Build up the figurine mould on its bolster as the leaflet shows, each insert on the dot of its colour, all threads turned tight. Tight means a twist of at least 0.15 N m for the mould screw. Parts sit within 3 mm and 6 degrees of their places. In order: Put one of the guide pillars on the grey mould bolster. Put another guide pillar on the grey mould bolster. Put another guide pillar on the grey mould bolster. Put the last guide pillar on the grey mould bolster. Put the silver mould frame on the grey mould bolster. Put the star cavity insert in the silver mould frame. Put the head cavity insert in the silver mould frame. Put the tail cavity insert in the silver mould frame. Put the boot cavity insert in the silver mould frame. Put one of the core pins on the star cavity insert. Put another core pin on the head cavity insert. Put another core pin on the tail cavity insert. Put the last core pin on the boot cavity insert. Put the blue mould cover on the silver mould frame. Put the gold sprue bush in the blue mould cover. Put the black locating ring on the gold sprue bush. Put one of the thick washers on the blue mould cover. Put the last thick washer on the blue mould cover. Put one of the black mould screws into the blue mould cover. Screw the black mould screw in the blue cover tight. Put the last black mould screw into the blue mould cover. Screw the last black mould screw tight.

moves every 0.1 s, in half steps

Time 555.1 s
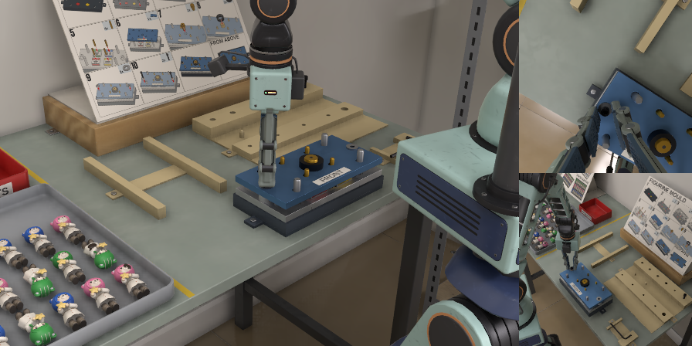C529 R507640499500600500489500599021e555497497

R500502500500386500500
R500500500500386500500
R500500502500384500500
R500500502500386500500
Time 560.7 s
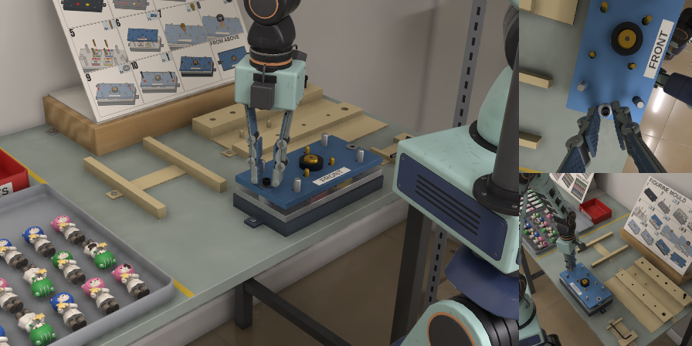C529 R507641499500600500598500483021e549496482

R500500500500386500500
R500500500500386498500
R500500500500384498500
R500500500500386500500
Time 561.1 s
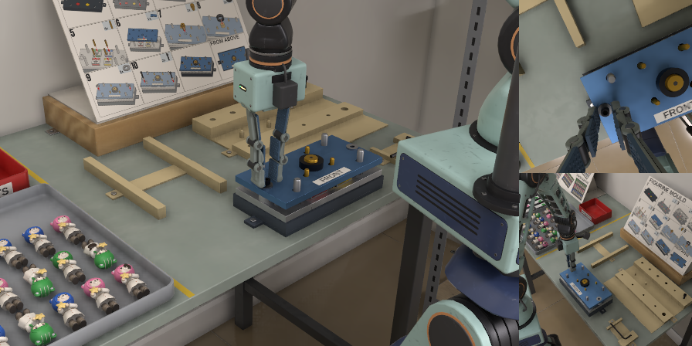C529 R507641499500600500577500564021e552496489

R500500500500384500500
R500500500500386500500
R498500502500388500500
R500500500500386500500
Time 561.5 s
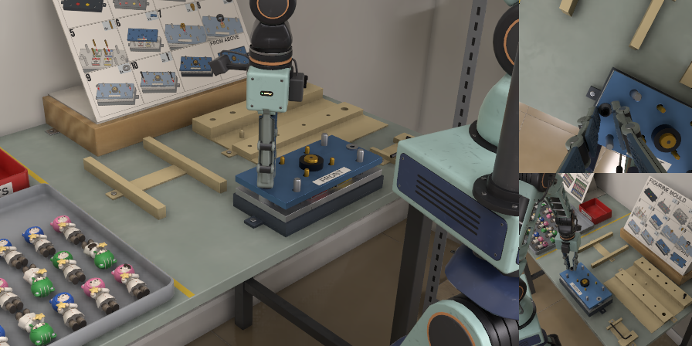C529 R507641499500600500511500599021e555497496

R500500500500386500500
R502500500500386500500
R500500502500386500500
R500502500500386500500
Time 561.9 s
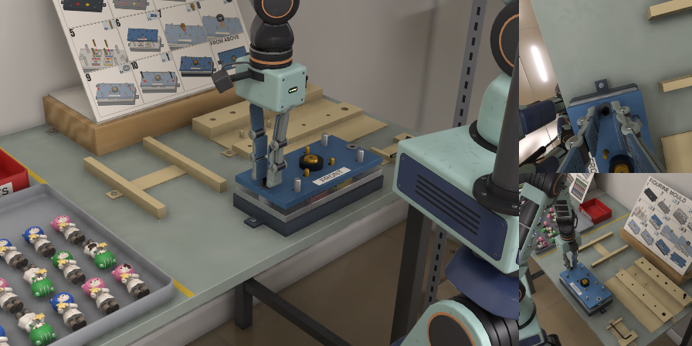C529 R507641499500600500431500572021e558499505

R500502500500386500500
R500500500500386500500
R500500500500386500500
R500500500500386500500
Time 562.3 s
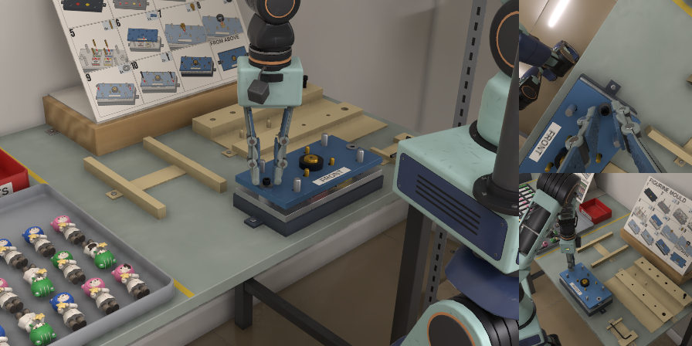C529 R507641499500600500401500484021e561503514

R500500500500384500500
R500500500500410500500
R500500500500458500500
R500500500500490500479
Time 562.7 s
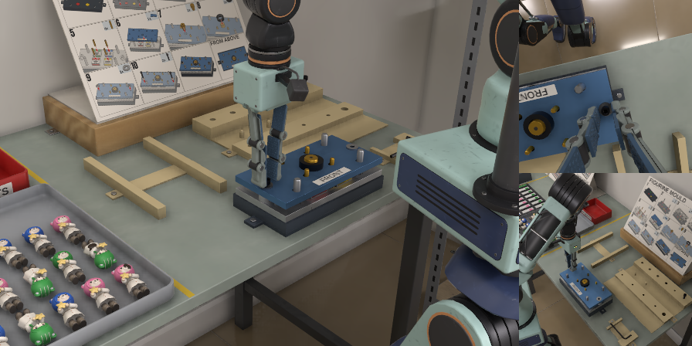C529 R507641500500600500429500430021e563506520

hold
hold
hold
hold
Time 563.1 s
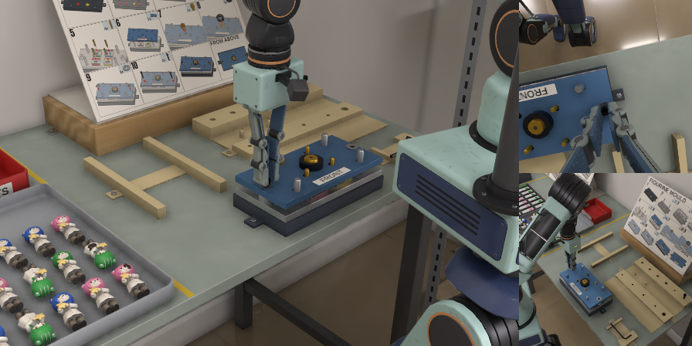C529 R507641499500600500430500429011e563506520

hold
R502500500500526500500
R502500500500572500500
R502500500500604500500
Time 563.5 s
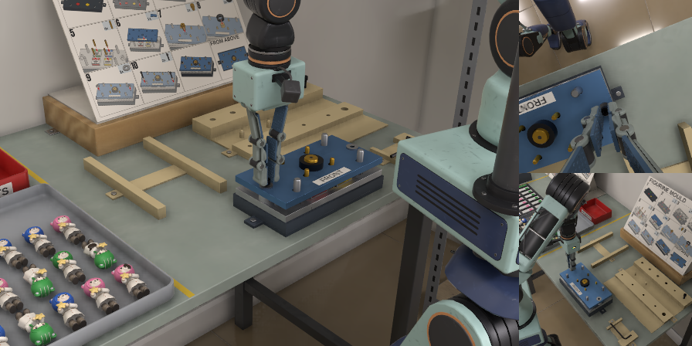C529 R507641500500600500414500448010e562505517

R502502500500614500500
R500502500500616500500
R500502500500616498500
R500502500500614498500
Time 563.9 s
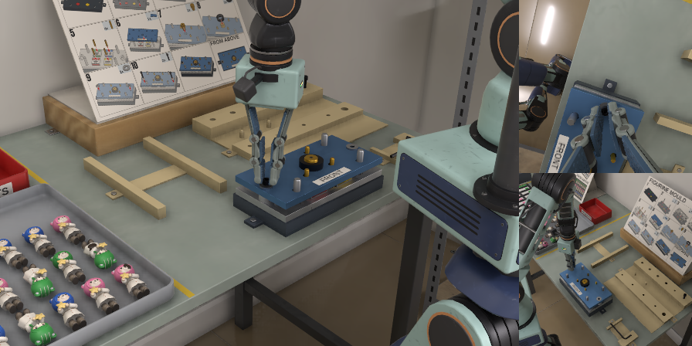C529 R507641499500600500402500522010e559500508

R498500500500614500500
R498500500500616500500
R498500500500614500500
R498500500500612500500
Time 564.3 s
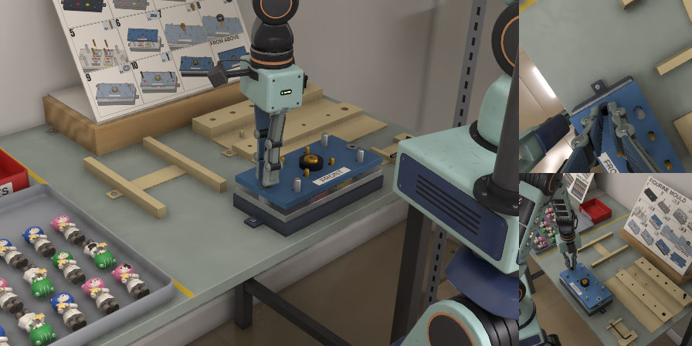C529 R507641499500600500454500589010e556497499

R498500500500612500500
R498500500500614500500
R498500502500616500500
R498502502500616500500
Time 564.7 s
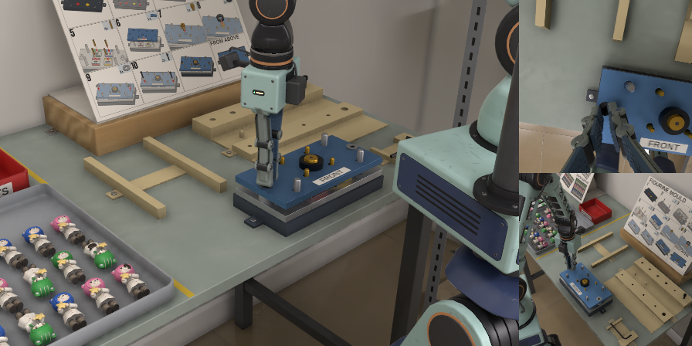C529 R507641499500600500548500588010e553496491

R498502502500614500500e490498477
R498502502500614500500
R498502502500612500500
R500502502500614500500
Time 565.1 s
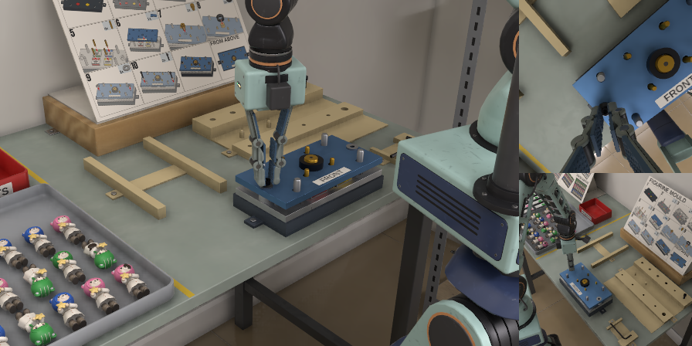C529 R507641499500600500598500520010e550496486

R500502502500614502500
R500502502500614500500
R500502502500616500500
R502502502500616500500
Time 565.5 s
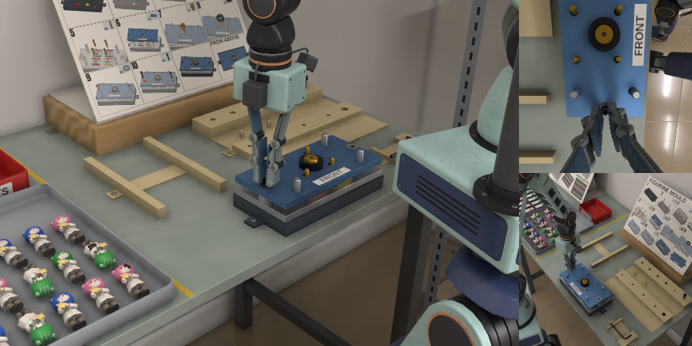C529 R507641499500600499584500446010e548496479

R502502500500614500500
R502502500500588500500
R502502500502542500500
hold
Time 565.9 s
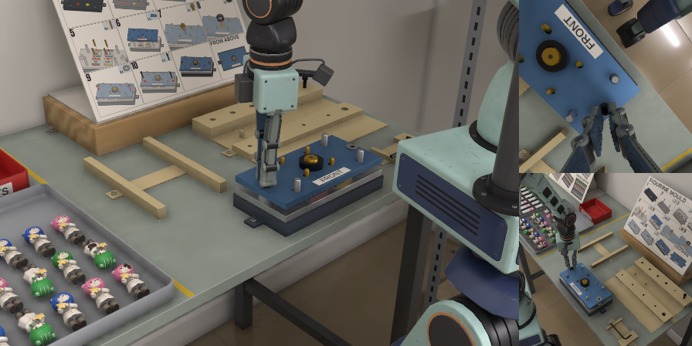C529 R507641499499600500527500404010e546496473

R502502500500500498500
hold
hold
R502502500500498500510
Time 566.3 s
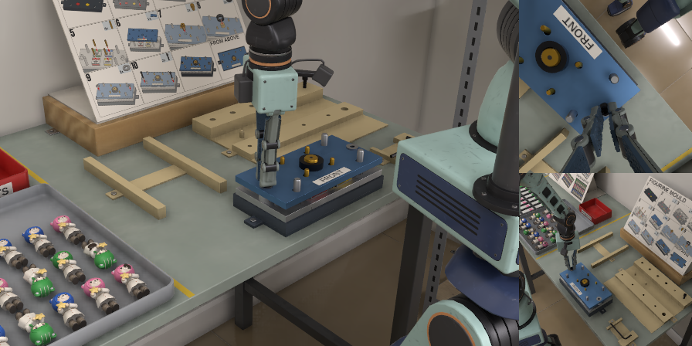C529 R507641499500600500527500404010e546497473

hold
hold
hold
R500500500500474500500
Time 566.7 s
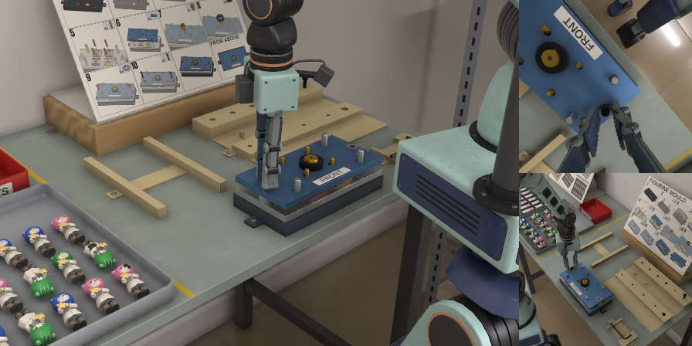C529 R507641499500600500527500404021e546497473

R500500500500426500500
R500500500500394500500
R498500500500386500500
R498500500500384498500
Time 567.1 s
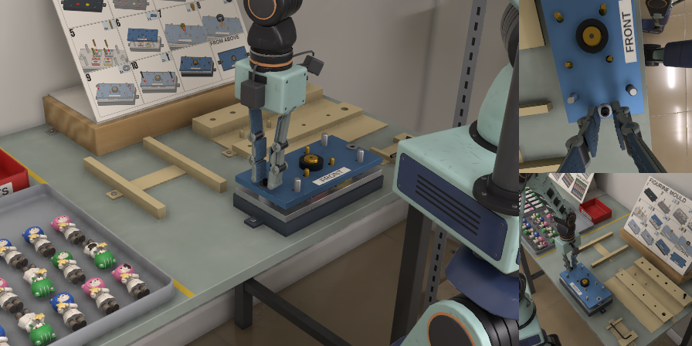C529 R507641499500600500583500444021e548496479

R500498502500388500500
R502500500500386500500
R502500500500386500500
R500500500500386500500
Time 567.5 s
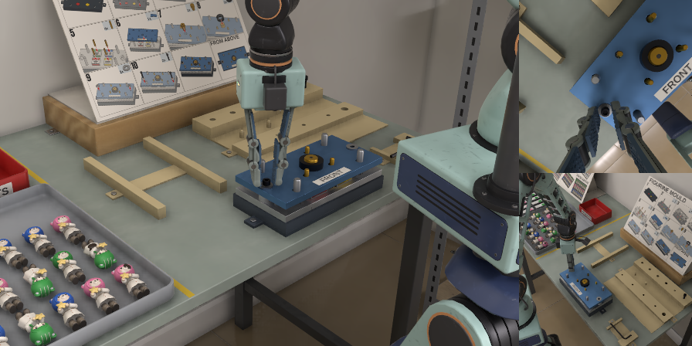C529 R507641499500600500596500526021e550496486

R500500502500386500500
R500500500500388500500
R500500500500386500500
R500500500500386500500
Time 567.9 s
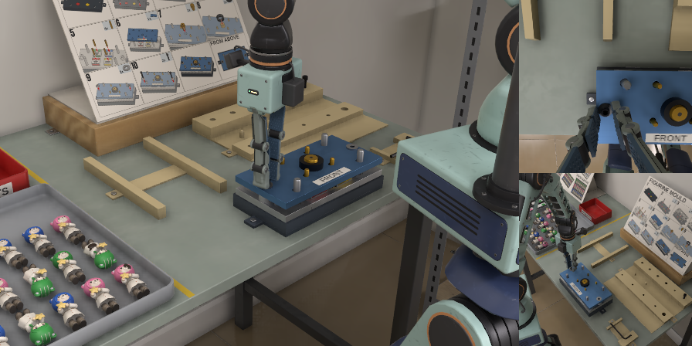C529 R507641499500600500542500591021e553496493

R500500500500386500500
R500500500500386500500
R500500500500386500500
R500500500500386500500
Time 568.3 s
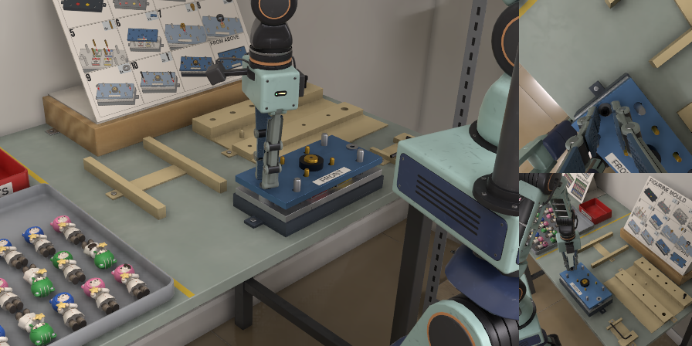C529 R507641499500600500468500595021e556498501

R500500500502386500500
R500500500500386500500
R500500500500388500500
R500502502500388500500e516520548
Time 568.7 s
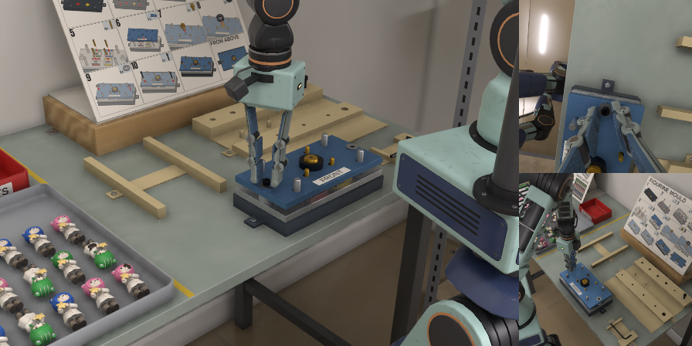C529 R507641499500600500404500527021e559500509

R502502500500386500500
R500500500500386500500
R500500500500384500500
R500500500500412500500
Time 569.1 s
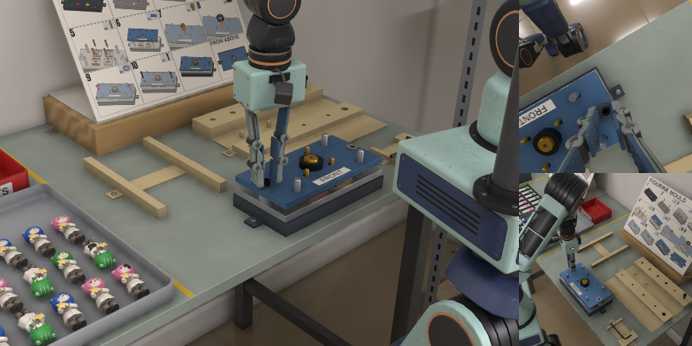C529 R507641499500600500418500443021e562506519

R500500500500460500500
R500500500500490500479
hold
hold
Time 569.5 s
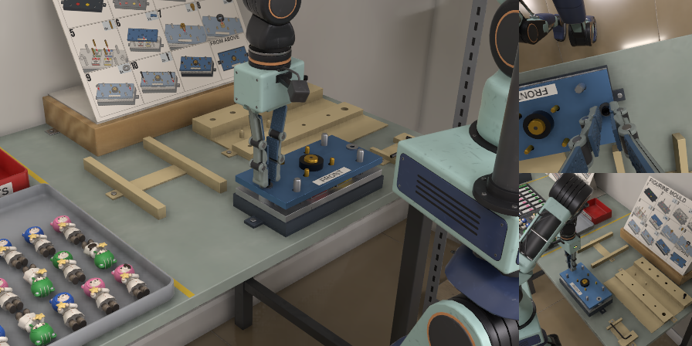C529 R507641500500600500430500429015e563507521

hold
hold
hold
R502500500500526500500
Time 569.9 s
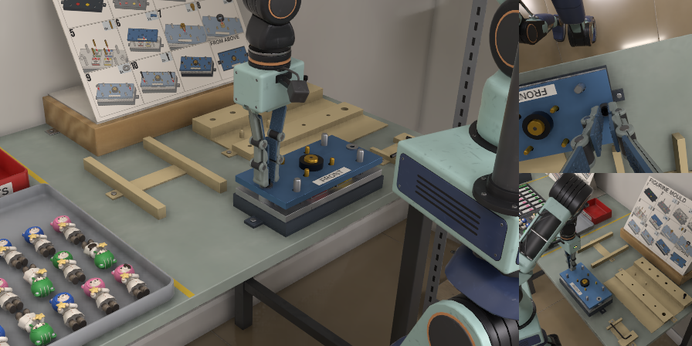C529 R507641499500600500430500429011e563507521

R502500500500572500500
R502500500500604500500
R500500500500616500500
R500500500500616500500
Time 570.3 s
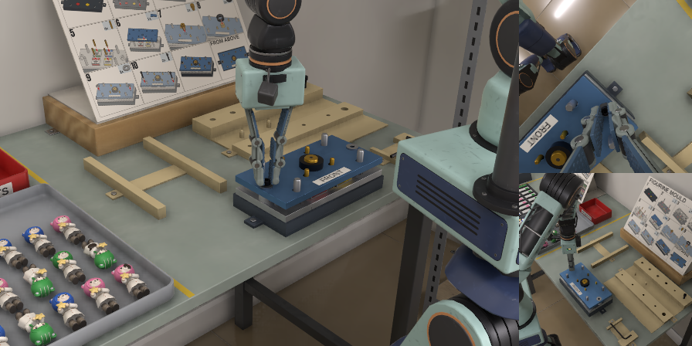C529 R507641499500600500402500479010e560502513

R500500500500614500500
R500500500500614500500
R500500500500614500500
R498500500500612500500
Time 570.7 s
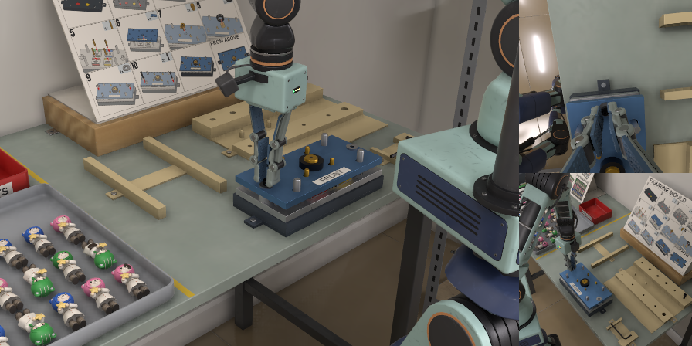C529 R507641499500600500421500561010e557499504

R498500500500614500500
R498500500498616500500
R498500500498614500500
R498500502500614500500
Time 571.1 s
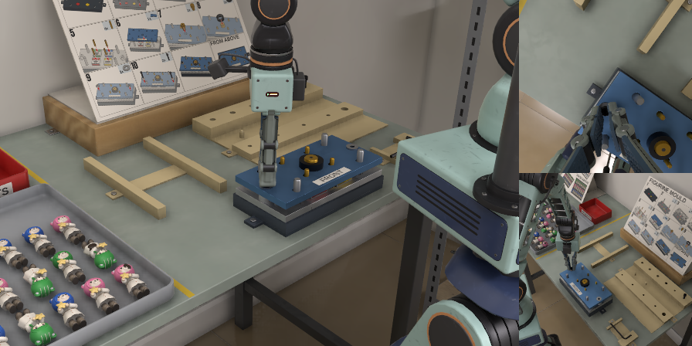C529 R507641499500600500507500600010e554497496

R498500502500612500500
R498500502500614500500
R498500502500616500500
R498500502500614500500
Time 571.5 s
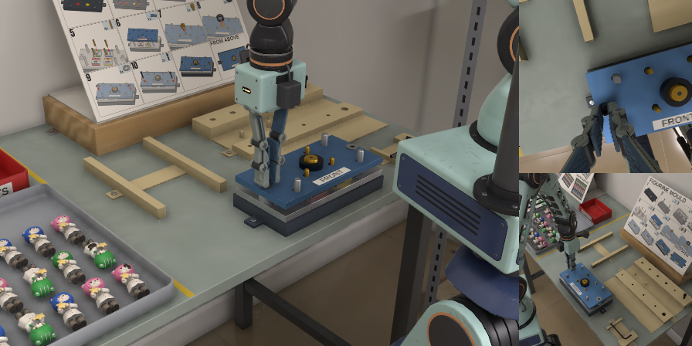C529 R507641499500600500581500559010e551496489

R498500502500612500500
R500502502500614500500
R500502502500614500500
R500502502500612500500
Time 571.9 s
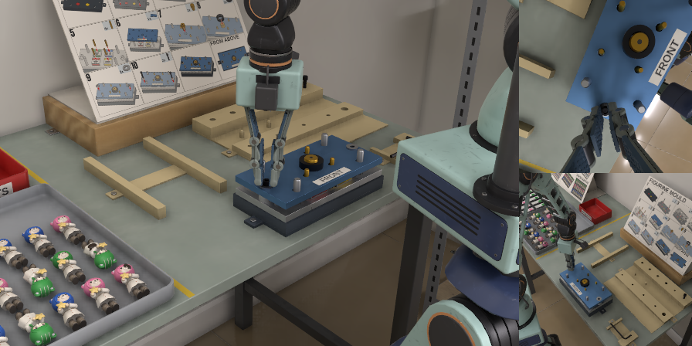C529 R507641499500600499597500477010e549496482

R500502502500612500500
R500502500500614500500e488502471
R502502500500616500500
R502502500500588500500
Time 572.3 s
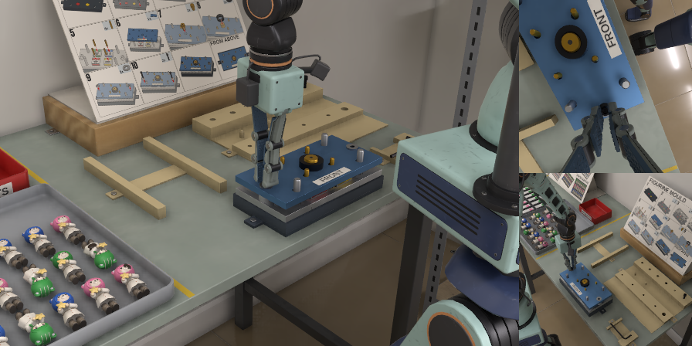C529 R507641499499600500547500412011e546496475

R502502500500546498500
hold
hold
R500502500500500500510
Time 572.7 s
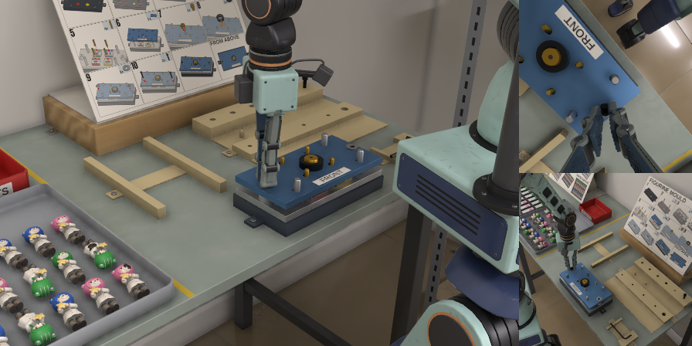C529 R507641499500600500528500404011e545497473

hold
hold
hold
R500498500
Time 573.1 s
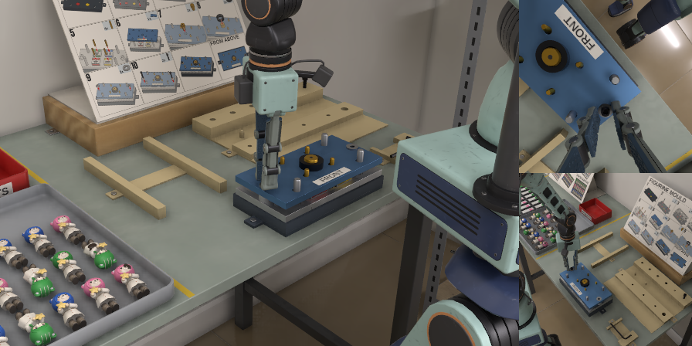C529 R507642499500600500528500404022e545497473

R500488500
R502474502500500500508
R504454518500492500500
R509446541500480500500
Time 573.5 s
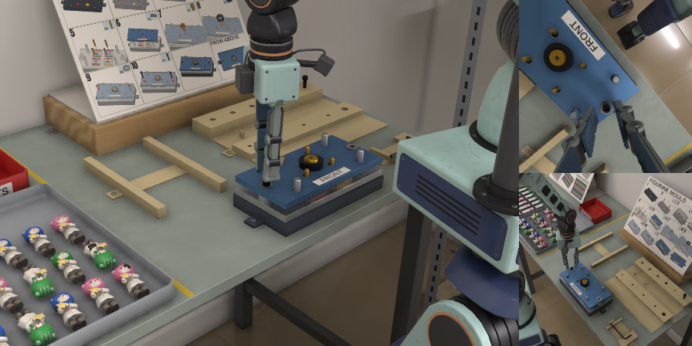C529 R507636500500600500530500405030e550494473

R514464573500468500500
R518492596500458500500
R519506606500452498500
R519506606502452498500
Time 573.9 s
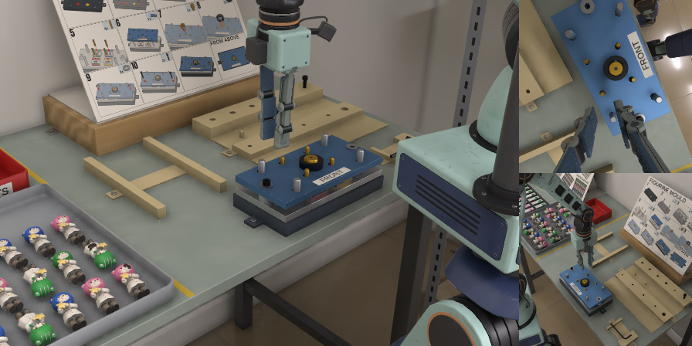C529 R511632519500600499557499418030e552494483

R521504604502452500500
R521504604500452500500
R521506606500452500500
R519506606502452500500
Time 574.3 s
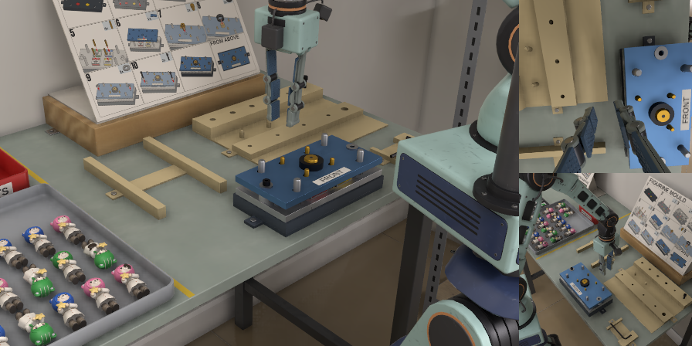C529 R515633543500600499583499444030e552498497

R519504602502454500500
R519504604502452500500
R521506606502452500500
R521506606502452500500
